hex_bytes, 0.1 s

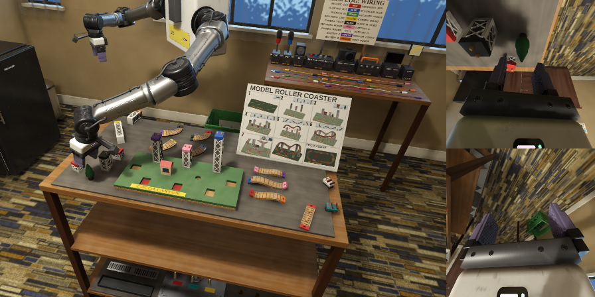R -619 574 1579, 0 100 0, -56 0 83, 94. L -441 676 840, -24 97 10, -40 0 -92, 48. Base. Camera 782, 4 58 81, 100 -6 0

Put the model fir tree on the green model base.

8008008008008008000008048018128008008007D6800800800
